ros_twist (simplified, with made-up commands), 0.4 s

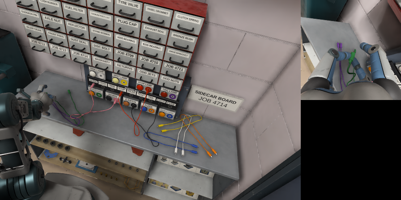R 476 442 851, 76 44 -48, 50 -87 0, 6, tips 0 -13 155, 50 0 165, 0 12 156, -106 0 151. Base. Camera -96 -232 1644, 70 12 -70, 30 -94 14

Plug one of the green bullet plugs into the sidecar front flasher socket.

twist: {linear: {x: 0.089, y: -0.062, z: 0.009}, angular: {x: -0.06, y: 0.10, z: -0.15}}
gripper: {position: 0.000}
thumb: {thumb_x: 0.000, thumb_y: 0.000, thumb_z: 0.000}
index: {index_x: 0.000, index_y: 0.000, index_z: 0.000}
middle: {middle_x: 0.000, middle_y: 0.000, middle_z: 0.000}
ring: {ring_x: 0.000, ring_y: 0.000, ring_z: 0.000}
cmd_vel: {linear: {x: 0.000, y: 0.000}, angular: {z: 0.000}}
